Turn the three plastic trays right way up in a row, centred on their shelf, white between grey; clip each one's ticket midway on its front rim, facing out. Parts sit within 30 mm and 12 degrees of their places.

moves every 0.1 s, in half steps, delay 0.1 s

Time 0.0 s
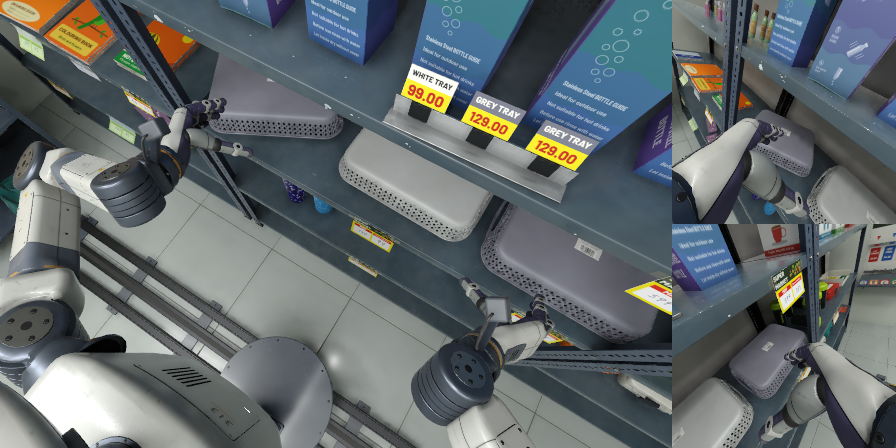C570 R564652271514568572596507474096t515488623i521606624m504606625r487607622l472604602e563597170 L452642343572557541550498414096t515512623i521394624m504394625r487393622l472396602e364656328

hold
R501504499500502506500 L501496499497504500500
R500512497501506511500 L503490497492508500500e492484500
R503522494503510521500 L503482494485516502500e477468498
R504532493503512530500 L500476492479524505500e467460495
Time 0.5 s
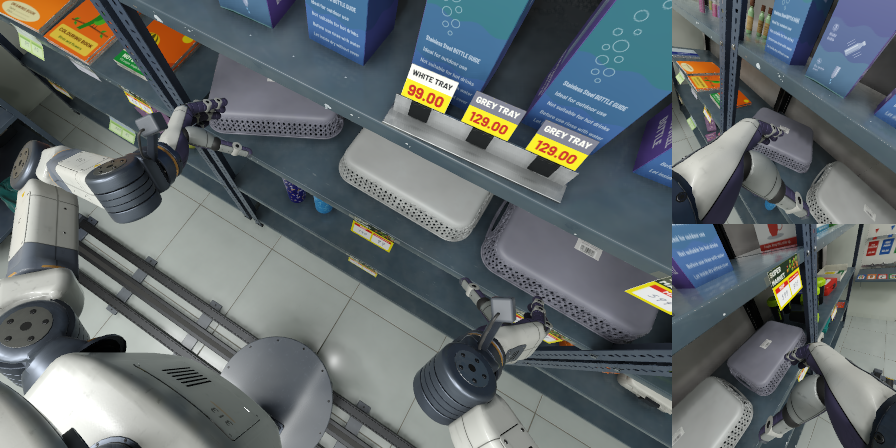C570 R564653271513569572595512472096t515488623i521606624m504606625r487607622l472604602e563597170 L452641343573558536547495412096t515512623i521394624m504394625r487393622l472396602e364655328

R502538491502514537500 L492476490478530507500e460472488
R499540489501516538500 L485482489479534505500
R497540489500518535500 L481494491482536502500
R497540489500518535500 L478506491486538501500
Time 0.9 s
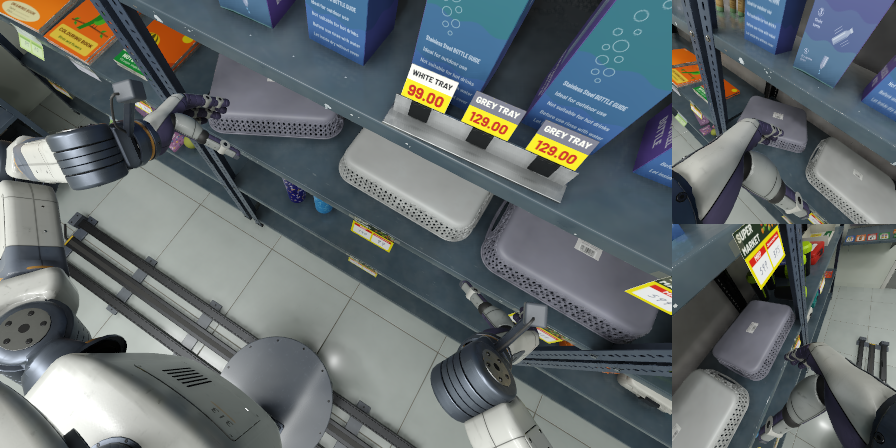C570 R564662268502569572584538461096t515488623i521606624m504606625r487607622l472604602e566604168 L450638339576565507525482405096t515512623i521394624m504394625r487393622l472396602e353649324

R495540490502518537500 L480520490490538499500
R495540490503518538500 L482534490496538499500e426500442
R495540490503518535500 L487548488501540501500e423492436
R495538490503518535500 L489562488506540503500e430474434
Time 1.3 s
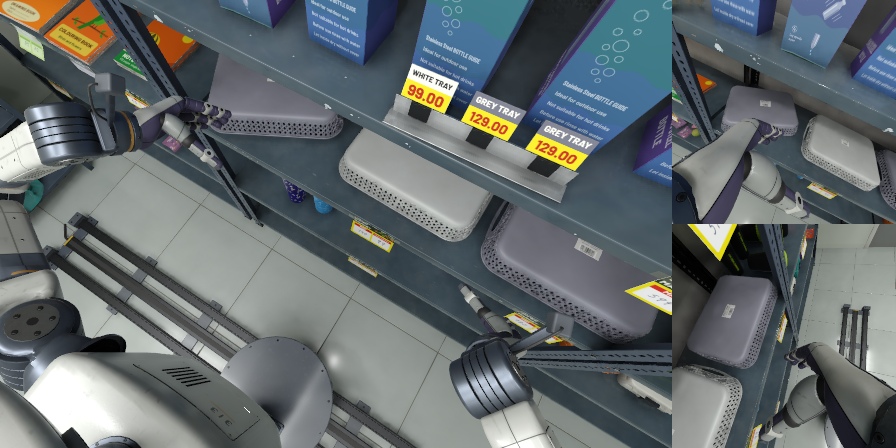C570 R563669267495567574569556454096t515488623i521606624m504606625r487607622l472604602e567608166 L447642337575565487502477403096t515512623i521394624m504394625r487393622l472396602e342649317

R495540490503518535500 L492572488509538505500e435458438
R494540492505520537500 L495580485510536507500
R495542493503520535500 L496586480512536508500
R495542493503520535500 L495592479513536509500
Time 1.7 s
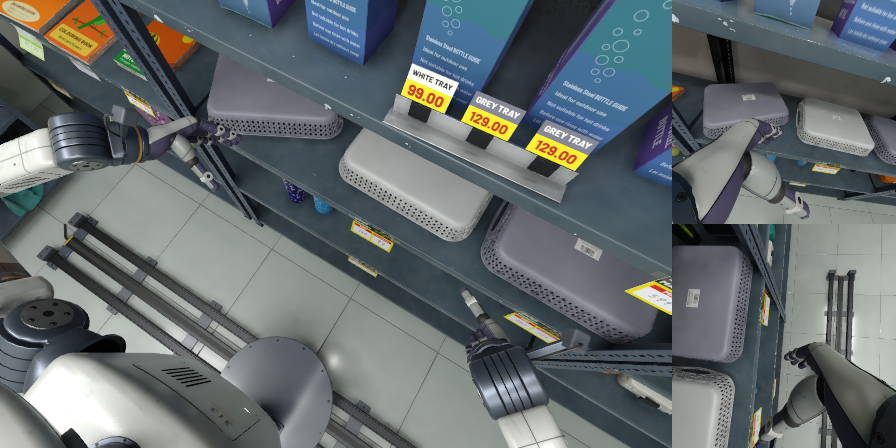C570 R561677265489563577546572448096t515488623i521606624m504606625r487607622l472604602e568615163 L445657333567569472477483404096t515512623i521394624m504394625r487393622l472396602e329642305

R495542493503520535500 L490598478513536509500
R494542492503518535500 L489602477515534508500
R492544490502518537500 L484606472516532506500
R492544490502518537500 L483608471516530506500
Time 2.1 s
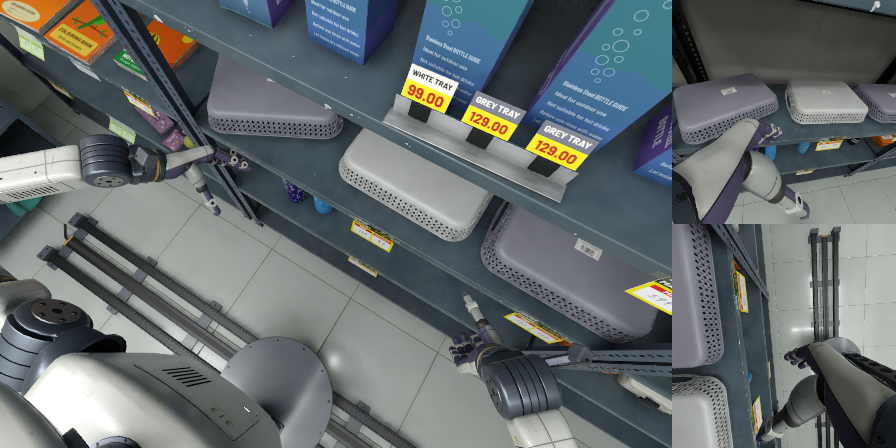C570 R560685264484558580520581445096t515488623i521606624m504606625r487607622l472604602e568621160 L443677328555575464455490411096t515512623i521394624m504394625r487393622l472396602e326634300

R491544492502518537500 L481606467516526503500
R490544491500518535500 L481604464516522503500
R490544491500518535500 L479604457519520503500
R490540491502518537500 L481600453520520505500
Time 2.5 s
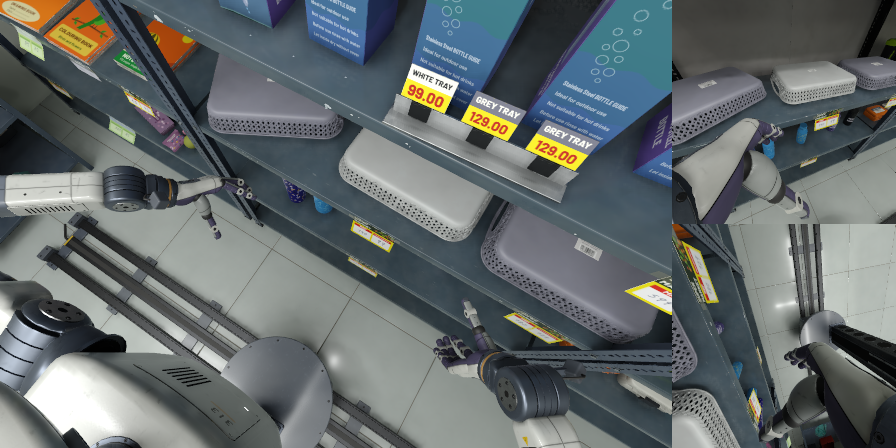C570 R558694262481552583492583445096t515488623i521606624m504606625r487607622l472604602e568627158 L439699322546581464440498420096t515512623i521394624m504394625r487393622l472396602e325634300

R490538491503518535500 L480594447520518505500
R488538489502518534500 L482590446520516505500
R488536489502518531500 L483586441520516505500
R488534492502520531500 L485584438523516504500
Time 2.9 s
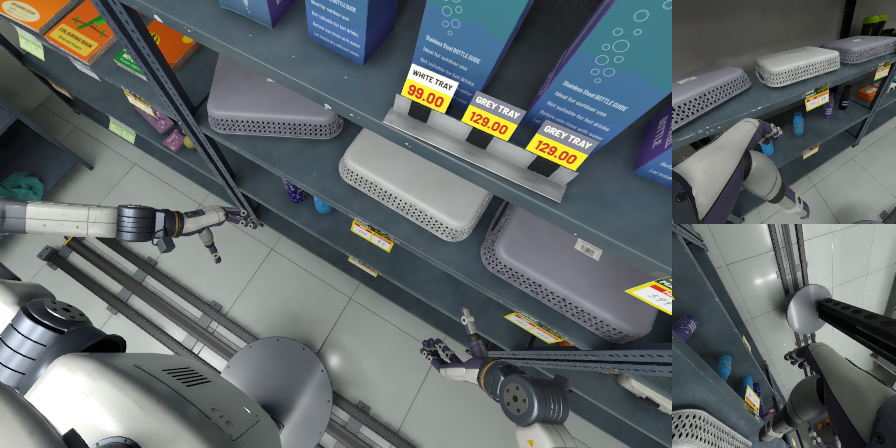C570 R556701260479546586465579450096t515488623i521606624m504606625r487607622l472604602e568632155 L434718311540587470431507428096t515512623i521394624m504394625r487393622l472396602e325639300

R487534491500520533500 L487584434523516507500
R485532489500522533500 L489584428523516507500
R485532489500524533500 L492584425525516509500
R484532488500524533500 L496584421525516511500
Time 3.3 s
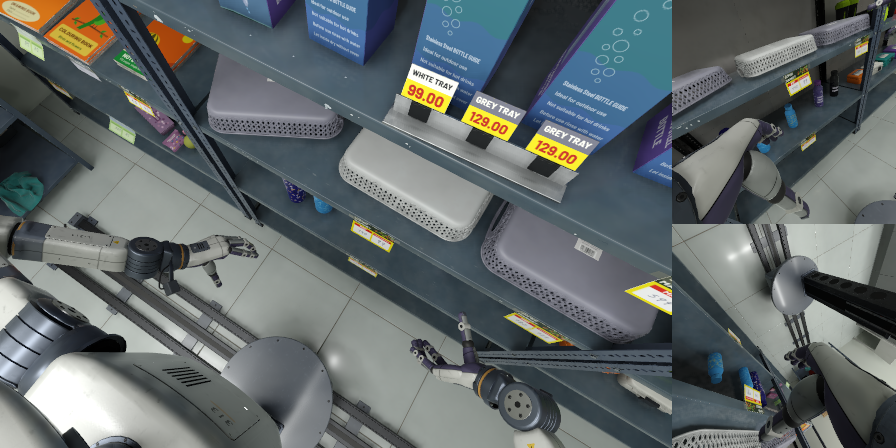C570 R553708259483541590441569457096t515488623i521606624m504606625r487607622l472604602e567635154 L432735298533592479423514438096t515512623i521394624m504394625r487393622l472396602e325651298

R484532488499524531500 L500580419525514514500
R482530487499526531500 L503578416526514516500
R484526488497524527500 L505566426523512516500
R490514491 L503538455
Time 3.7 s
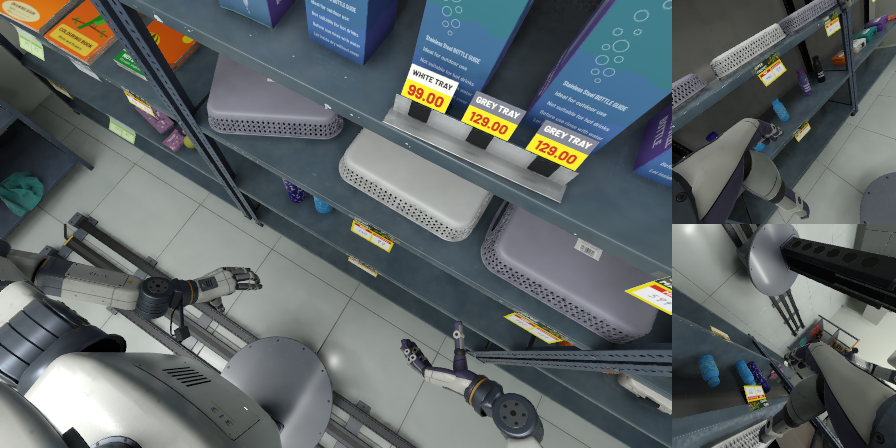C570 R550714256490539592421553469096t515488623i521606624m504606625r487607622l472604602e566638152 L431752282523597493416516448096t515512623i521394624m504394625r487393622l472396602e326669288

L502512486504502504500
R499500501500500500500
L500500503
hold
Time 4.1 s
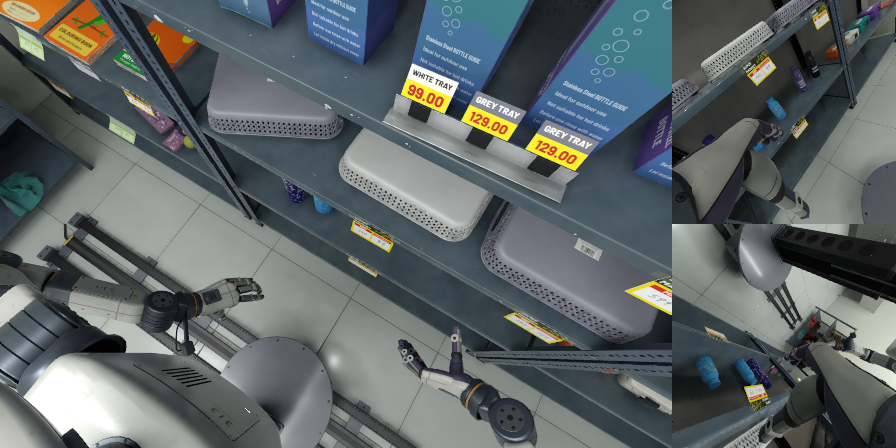C570 R549715256492539592418550472096t515488623i521606624m504606625r487607622l472604602e565639151 L432755279520598497415516450096t515512623i521394624m504394625r487393622l472396602e327676284

hold
R496506496500506506500 L496496507496506502500
R488514495498512511500 L492494517492514506500
R480524490498520520500 L490496529486522509500
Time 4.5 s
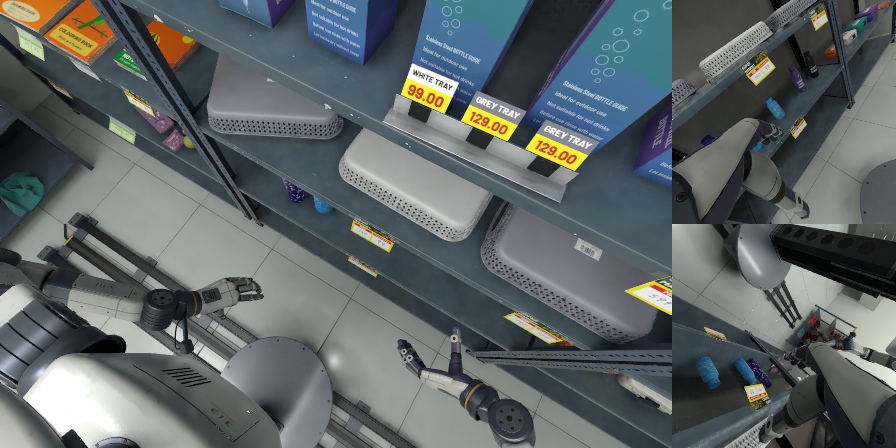C570 R549716255494539592416548474096t515488623i521606624m504606625r487607622l472604602e565639151 L431754279519598494413514452096t515512623i521394624m504394625r487393622l472396602e327675285

R475528489497524524500 L489498533481528507500
R472530483496528526500 L475504537479528497500
R471528482493528526500 L459510536481526485500
R468524479493528526500e480528471 L445522523487520475500
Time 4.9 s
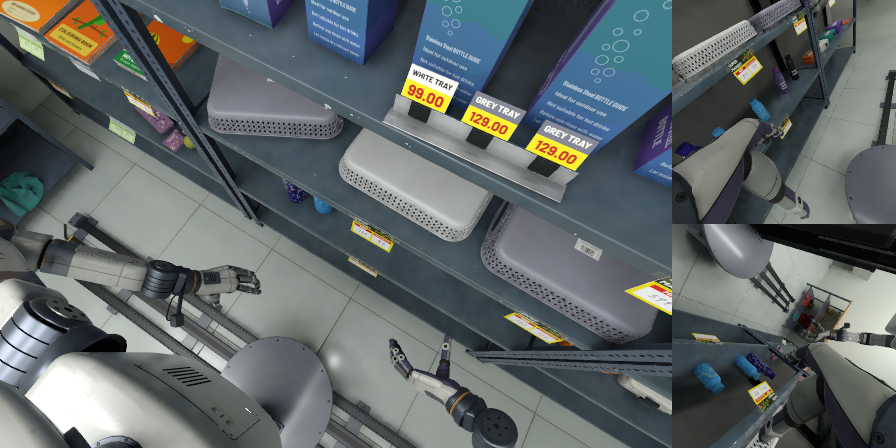C570 R544721253503541591406533488096t515488623i521606624m504606625r487607622l472604602e565640150 L427754285515597479406508468096t515512623i521394624m504394625r487393622l472396602e329665297

R468522479491528525500e473538462 L441528506491518471500
R471518482494524519500e473534465 L454532483499508475500
R477516484494518516500e477528474 L473528476506500481500
R481512488494516513500 L486528471512492487500
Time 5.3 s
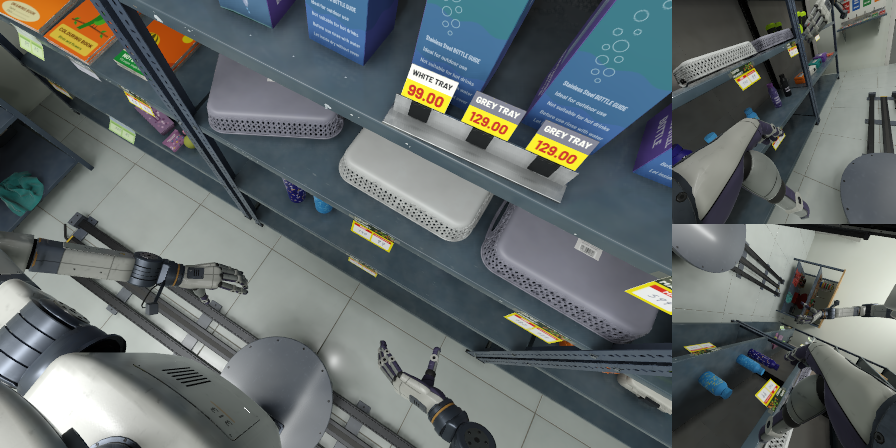C570 R538726249512546588402518504096t515488623i521606624m504606625r487607622l472604602e560646144 L418760286530592474406524476096t515512623i521394624m504394625r487393622l472396602e326662294

R481514488494516513500 L494528468514490491500
R474518484492522517500 L513528450520484499500
R466522480493526520500 L532524435525480509500
R462526479491530522500 L542516436524478519500
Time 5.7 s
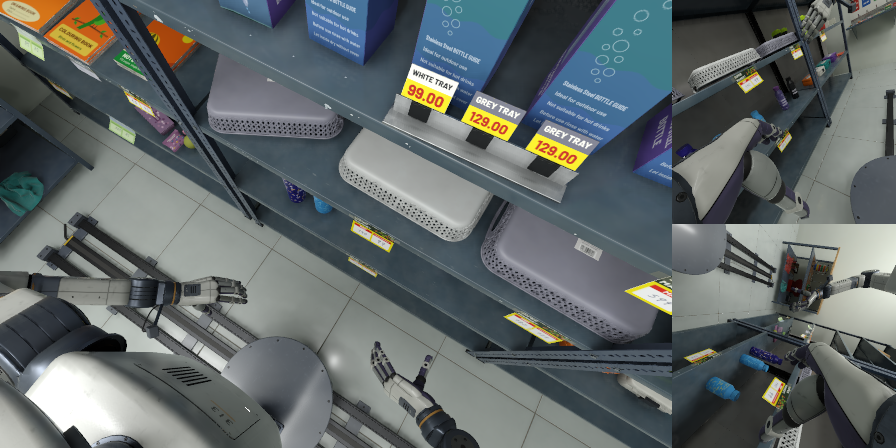C570 R534729246518552583402508517096t515488623i521606624m504606625r487607622l472604602e557650140 L419765278535593487409531471096t515512623i521394624m504394625r487393622l472396602e321670276

R461530478491532522500 L546506450521478527500
R462530482491532522500 L555498460517480532500
R461532484491530525500 L556494465513484530500e562558359
R458532484491530525500 L550492472508488526500e564548391
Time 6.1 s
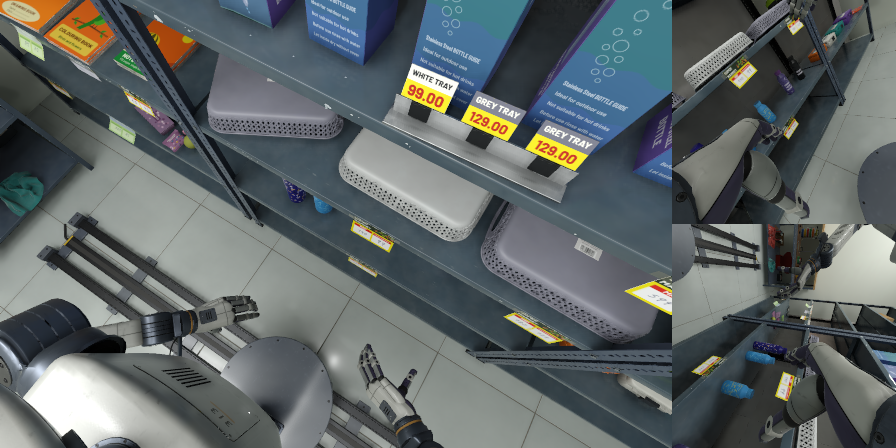C570 R527735242527561575408495538096t515488623i521606624m504606625r487607622l472604602e549657134 L428767269518598504409518462096t515512623i521394624m504394625r487393622l472396602e325683243

R457532482491530522500 L535494483505492518500e550534429
R455530484490530520500 L518496492502496510500e528518469
R455530487490532523500 L507500498502498504500e511508488
R458526487490532523500
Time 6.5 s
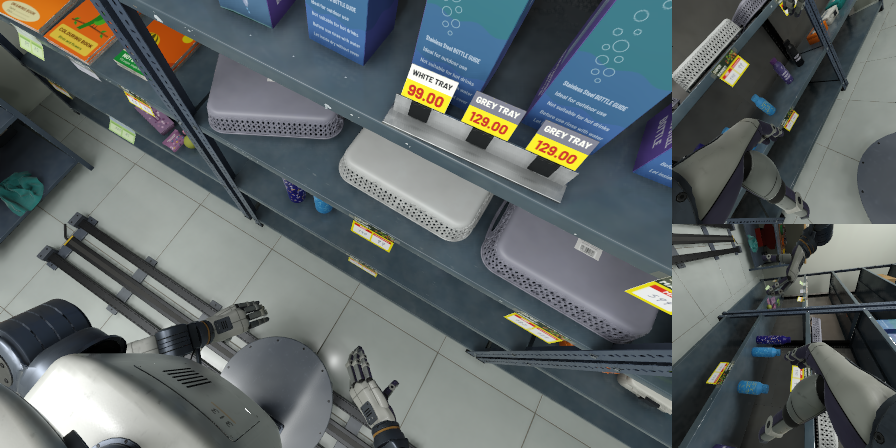C570 R518742238532570564419484557096t515488623i521606624m504606625r487607622l472604602e539665128 L433766266506599508410509458096t515512623i521394624m504394625r487393622l472396602e335691227

R461528486488530522500
R461528486487530523500
R464528489487530523500
R463528491486528522500
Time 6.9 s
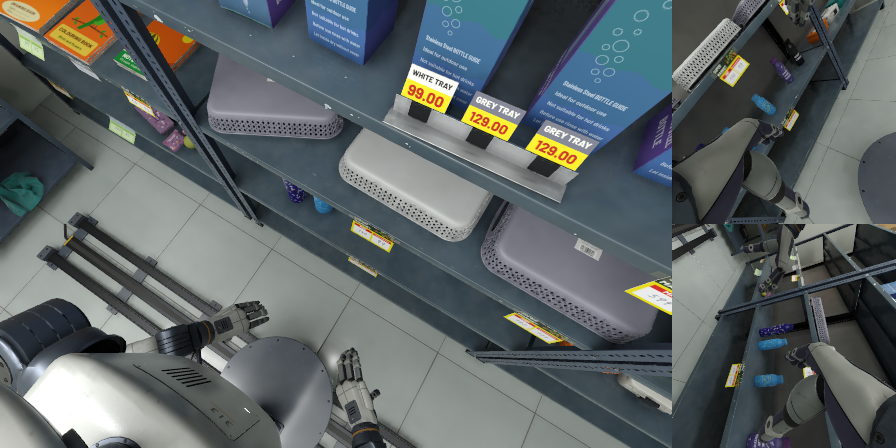C570 R510748235532579551437478574096t515488623i521606624m504606625r487607622l472604602e527673124 L433766266506599509410509458096t515512623i521394624m504394625r487393622l472396602e335691226

R461528492486528522500
R462528495487528523500
R463528496486528525500
R462530498484528523500
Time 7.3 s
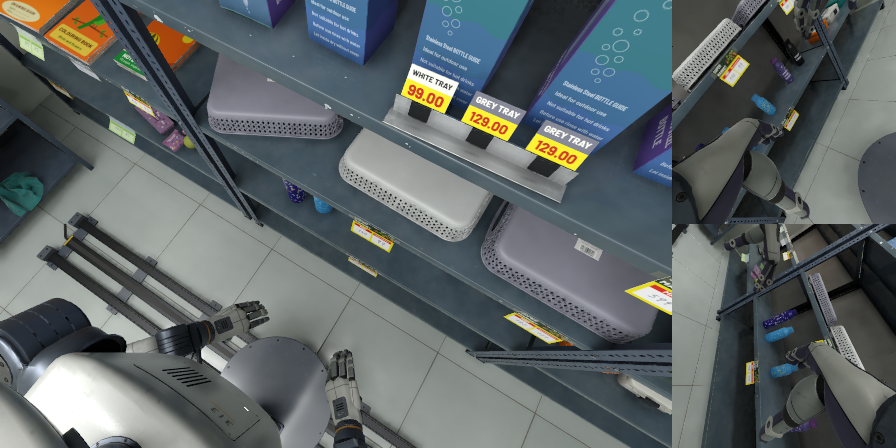C570 R502754233528588537457477587096t515488623i521606624m504606625r487607622l472604602e515679123 L433766266506599509410509458096t515512623i521394624m504394625r487393622l472396602e335691226

R460530499484528523500
R462528501484528523500
R463526499484526523500
R463526499484526523500
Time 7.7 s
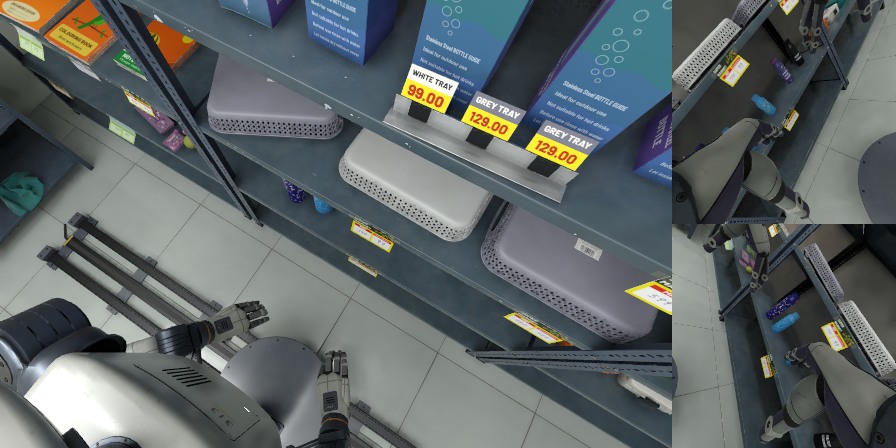C570 R494760233519596523478482596096t515488623i521606624m504606625r487607622l472604602e504685124 L433766266506599509410510458096t515512623i521394624m504394625r487393622l472396602e335691226

R466526499484526523500
R474522498485522519500
R482516500489514515500
hold
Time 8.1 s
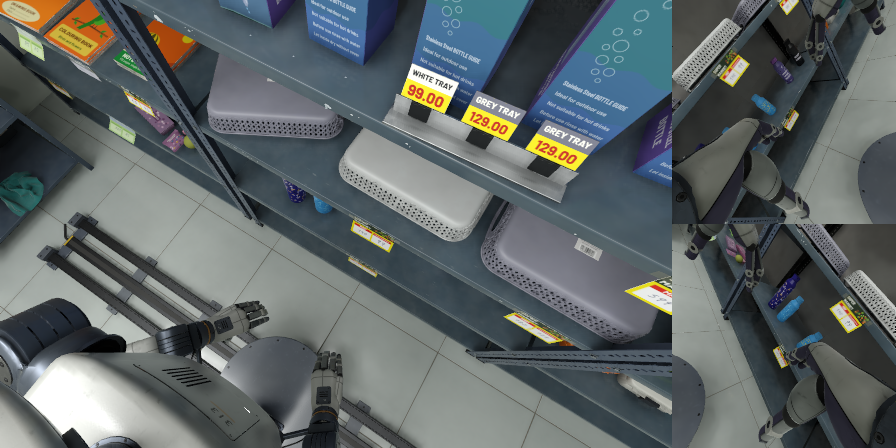C570 R488765232507599510496490599096t515488623i521606624m504606625r487607622l472604602e495690126 L433766266506599509410510458096t515512623i521394624m504394625r487393622l472396602e335691226

hold
hold
B500498501
B500489506
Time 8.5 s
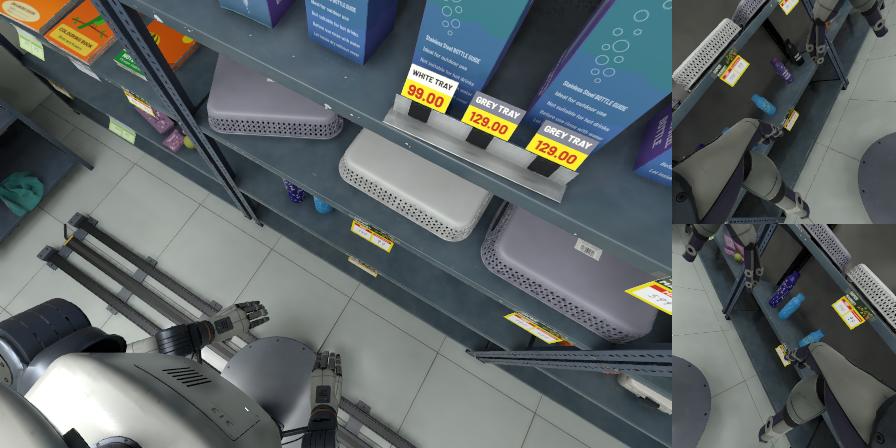C570 R487766232505599509498491600096t515488623i521606624m504606625r487607622l472604602e494691127 L433766266506599509410509458096t515512623i521394624m504394625r487393622l472396602e335691226

R500500500 B500474515
B500461522
B499458523
B498466518
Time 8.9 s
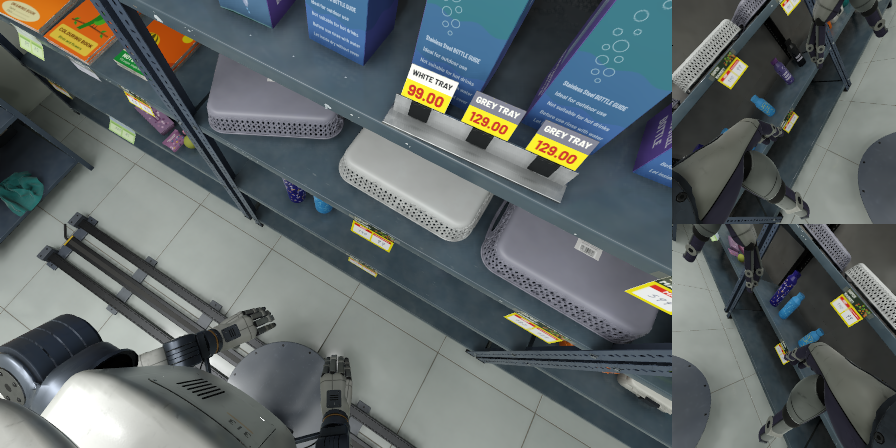C570 R495766229505599509493491599096t515488623i521606624m504606625r487607622l472604602e504691124 L440766260506599509412510454096t515512623i521394624m504394625r487393622l472396602e342691218

R497500500500502500500 L497500500 B499484509
L492502503499500499500
R492498506
hold
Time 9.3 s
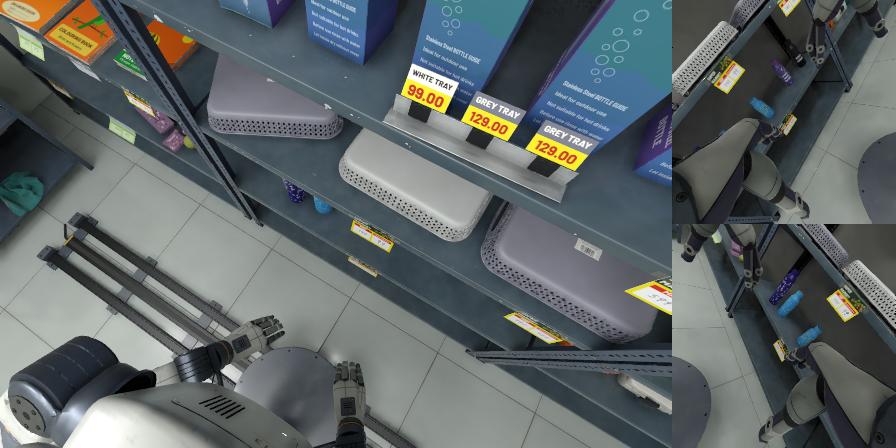C570 R500766226504599510492491599096t515488623i521606624m504606625r487607622l472604602e514691121 L444766256506599509413509451096t515512623i521394624m504394625r487393622l472396602e350691210

hold
hold
hold
hold
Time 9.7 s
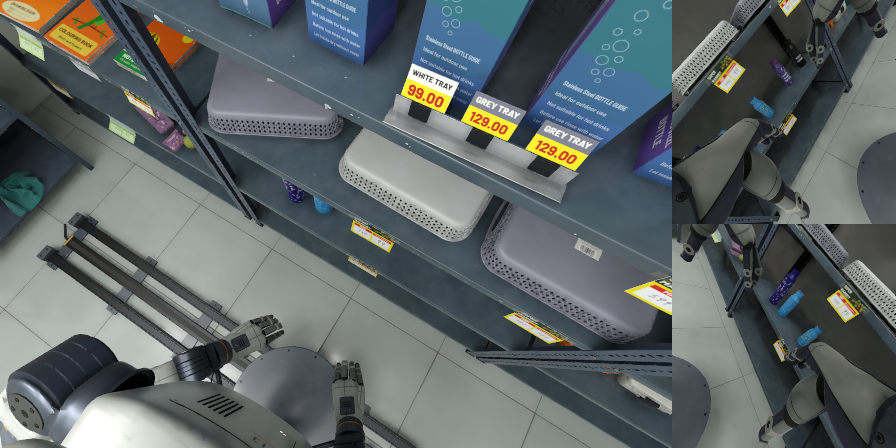C570 R500766226504599510492491599096t515488623i521606624m504606625r487607622l472604602e514691122 L444766256506599509413509452096t515512623i521394624m504394625r487393622l472396602e349691210

hold
R501510499e500510500 L501508499e500510500
R501526499e500526500 L501524499e500526500
R500542500e500542500 L500542500e500542500
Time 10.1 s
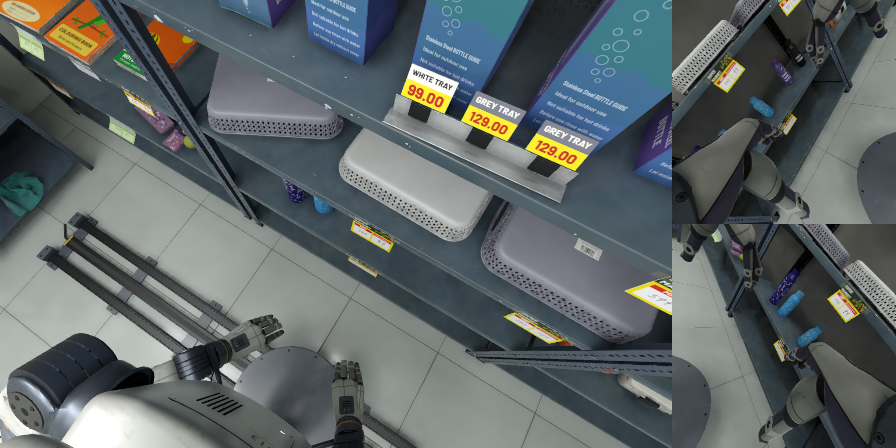C570 R500767226504599510492491599096t515488623i521606624m504606625r487607622l472604602e514691122 L444767256506599509413509452096t515512623i521394624m504394625r487393622l472396602e349691210

R499548501e500548500 L499550501e500548500
R500544500e500546500 L500546500e500548500
R500532500e500534500 L500532500e500534500
Re500516500 Le500516500
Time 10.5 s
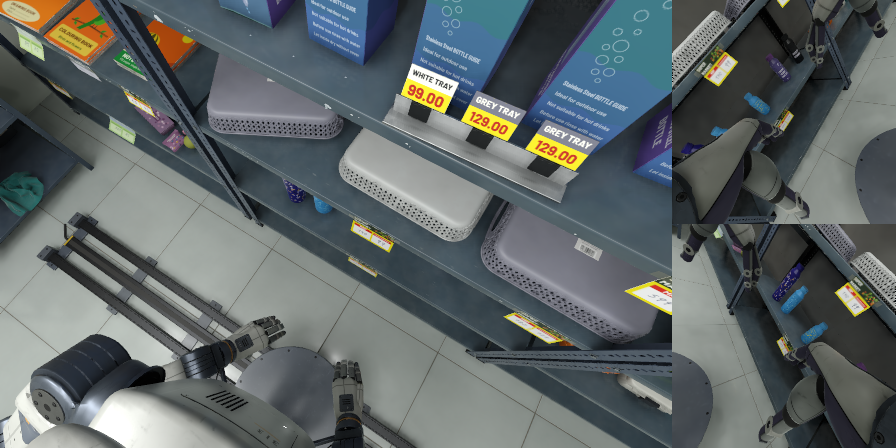C570 R500776226504599510492491599096t515488623i521606624m504606625r487607622l472604602e514700122 L444776256506599509413509451096t515512623i521394624m504394625r487393622l472396602e349700210

R500504500 L500504500
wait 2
L500500500
hold
Lt507496501i500497499m500499500
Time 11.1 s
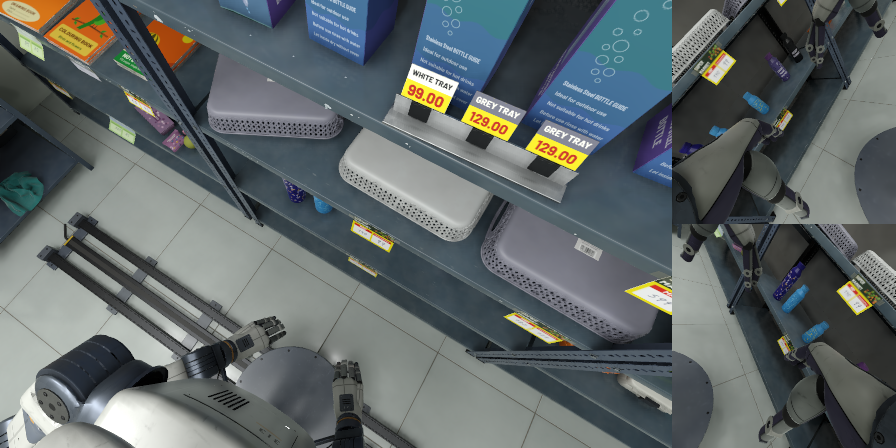C570 R500777226504599510492491599096t515488623i521606624m504606625r487607622l472604602e514702122 L444777256506599509413509452096t515512623i521394624m504394625r487393622l472396602e349702210

Lt537473501i501491496m500491499r500496499
Lt558443487i503475486m500478495r498487495l497496497
Lt551418467i505470479m500461483r496472485l494491493
Lt511412453i505470475m500464479r496469480l490484486
